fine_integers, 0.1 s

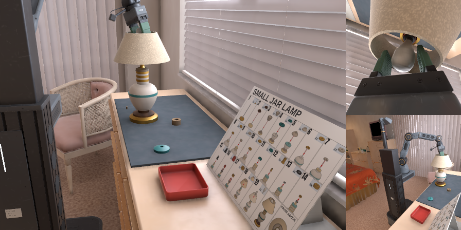R 240 -448 392, -15 -29 -94, 83 49 -28, 58. Base. Camera -1107 -350 498, 93 -16 -33, -17 -99 0
23997,-44801,39175,14922,26977,-5203,5790,0,0,0

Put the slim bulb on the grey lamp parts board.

23917,-44869,39316,19624,22055,-6511,5789,-5,0,0
